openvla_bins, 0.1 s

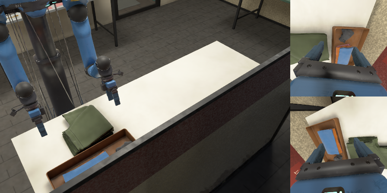R -515 168 1239, 22 90 39, -48 -25 84, 93. L -175 23 1389, 21 90 39, 49 25 -84, 91. Base. Camera 1246, 0 -72 -69

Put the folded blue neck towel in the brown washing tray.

123 123 129 127 130 127 252 131 120 132 127 129 127 254 128 128 128
